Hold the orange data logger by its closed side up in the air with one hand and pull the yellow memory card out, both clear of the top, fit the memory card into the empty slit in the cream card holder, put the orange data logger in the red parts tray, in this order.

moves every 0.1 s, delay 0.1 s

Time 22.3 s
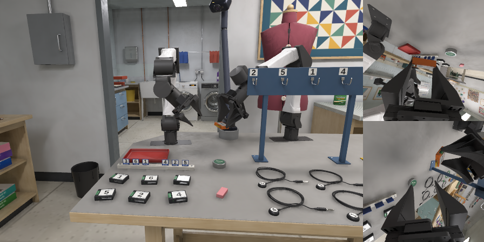C513 R521551469573569497567431528048 L542555481423559475540514410049

R556479519519510477497 L517486511487530519500
R553478517518509477500 L522483508485528521500
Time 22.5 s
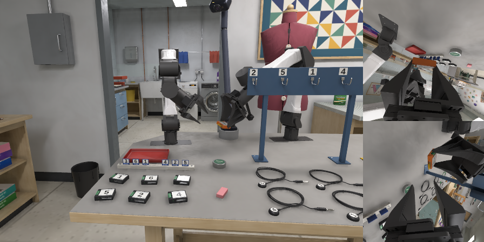C513 R526550472576564500563425522045 L544556482419556480532513406049

R548478515517508478500 L525480505483526523500
R538481513513505482500 L523479504483523522500
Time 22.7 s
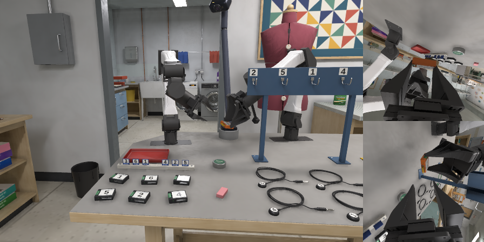C513 R535547476583556502556418512045 L549555482413547487519509402049

R527486512510503486500 L518481504485519519500
R517490508 L510484505488515514500
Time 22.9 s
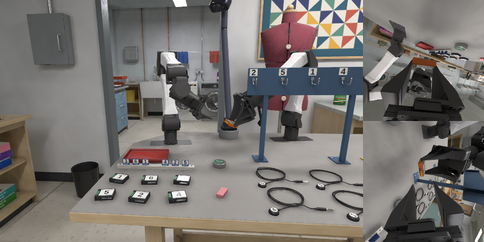C513 R538546478585552503551415508045 L553554482409541490513506401049

hold
L500490505
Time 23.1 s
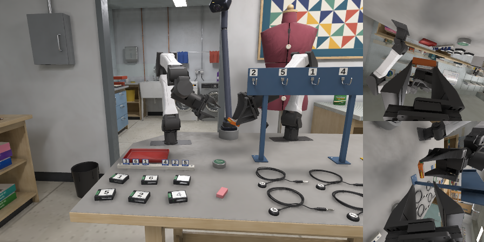C513 R540545478587548504548413504045 L554552483406535494506501400049

hold
hold
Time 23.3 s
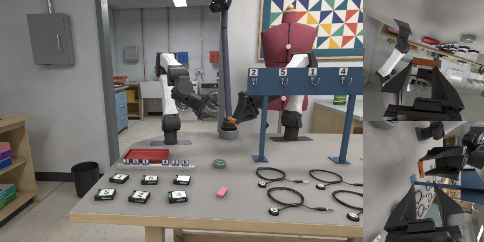C513 R541545478588548503548412504045 L554551483406534496504500400049

R503498505
hold
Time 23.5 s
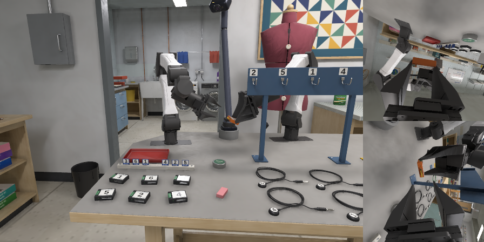C513 R541544478588548503548412503045 L554551483406533497503499400049

R504500504501499497489
R510504499503501498500
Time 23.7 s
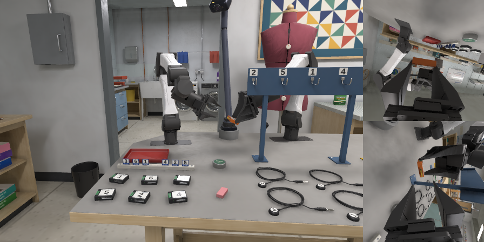C513 R541545478588548503547412503045 L554551483406533497503499400049

R518510494504502498479
R526516495507502498500
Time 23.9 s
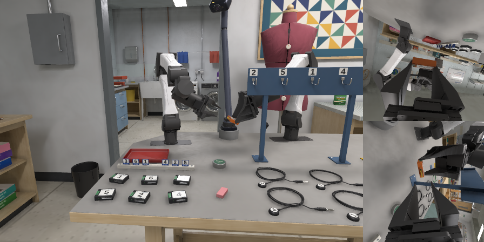C513 R542545478588547504547412502022 L554551483406533497503499400049

R532520497509502498489
R530522499508502499500
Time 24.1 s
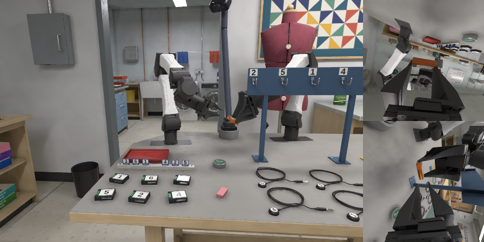C513 R546547479589546506546411500011 L554551483406533497503499400049

R525520500506502500500
R518515500504502500500
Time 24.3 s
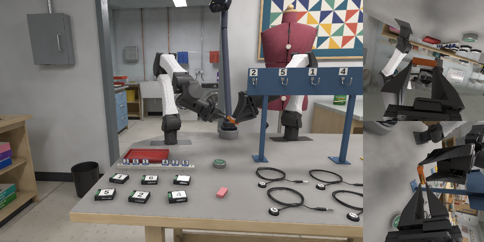C513 R550550480589545509546411496011 L554551483406533497503499400049

R513512500502501501500
hold
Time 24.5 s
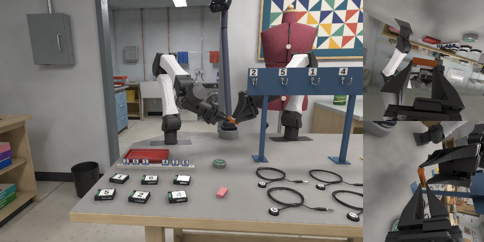C513 R551551480589545510545411496011 L554551483406533497503499400049

hold
hold
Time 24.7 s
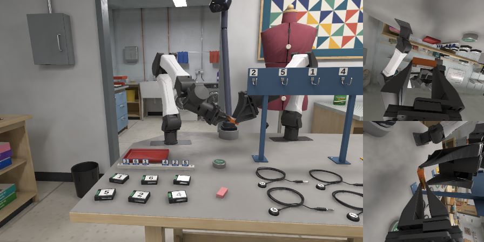C513 R552552480589545510545411496011 L554551483406533497503499400049

hold
R501508501
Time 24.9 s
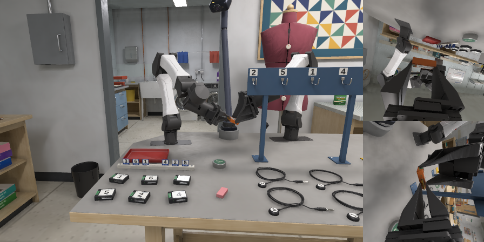C513 R553551480589545510545411496011 L554551483406533497503499400049

R501508501502501502489
hold
